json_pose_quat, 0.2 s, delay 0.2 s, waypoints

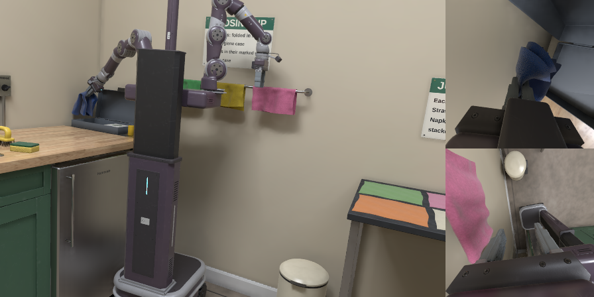R 167 -388 1275, 0 0 -100, -100 0 0, 60. L 298 779 1120, 8 74 -67, -7 -67 -74, 10. Base. Camera -1623 -848 1270, 93 32 -18, 34 -94 9
{"right": {"position": [0.167, -0.388, 1.275], "rotation": [0.001, -0.706, 0.708, 0.001], "gripper": 0.060}, "left": {"position": [0.298, 0.779, 1.120], "rotation": [0.406, -0.912, 0.049, -0.020], "gripper": 0.010}, "base": [0.000, 0.000, 0.000]}

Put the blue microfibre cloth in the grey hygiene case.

{"right": {"position": [0.166, -0.387, 1.275], "rotation": [0.003, -0.706, 0.708, 0.002]}, "left": {"position": [0.301, 0.815, 1.102], "rotation": [0.433, -0.900, 0.049, -0.021], "gripper": 0.005}}
